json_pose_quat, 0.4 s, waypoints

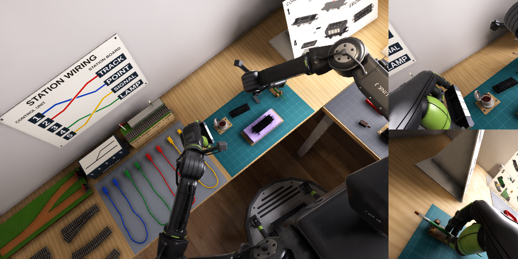R 538 -174 786, 1 -8 -100, 8 -99 8, 2, tips 15 38 124, 24 56 125, 6 55 125, -10 40 64, -21 39 58. L 475 173 895, 11 -34 -93, -98 14 -17, 58, tips 16 3 125, 14 -94 126, 7 -45 63, -10 -43 56, -22 -42 51. Base. Camera 151 237 1825, 36 -4 -93, -51 -84 -16
{"right": {"position": [0.538, -0.174, 0.786], "rotation": [0.040, 0.998, 0.041, 0.003], "gripper": 0.002, "thumb": [0.015, 0.038, 0.124], "index": [0.024, 0.056, 0.125], "middle": [0.006, 0.055, 0.125], "ring": [-0.010, 0.040, 0.064], "little": [-0.021, 0.039, 0.058]}, "left": {"position": [0.475, 0.173, 0.895], "rotation": [0.067, 0.633, -0.753, 0.168], "gripper": 0.058, "thumb": [0.016, 0.003, 0.125], "index": [0.014, -0.094, 0.126], "middle": [0.007, -0.045, 0.063], "ring": [-0.010, -0.043, 0.056], "little": [-0.022, -0.042, 0.051]}, "base": [0.000, 0.000, 0.000]}

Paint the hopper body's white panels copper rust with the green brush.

{"right": {"position": [0.537, -0.172, 0.809], "rotation": [0.030, 0.999, 0.032, -0.003], "gripper": 0.000, "thumb": [0.016, 0.050, 0.121], "index": [0.023, 0.052, 0.124], "middle": [0.006, 0.050, 0.123], "ring": [-0.010, 0.040, 0.060], "little": [-0.021, 0.040, 0.055]}, "left": {"position": [0.475, 0.172, 0.895], "gripper": 0.043, "thumb": [0.015, -0.006, 0.126], "index": [0.015, -0.085, 0.128], "ring": [-0.011, -0.042, 0.056]}}
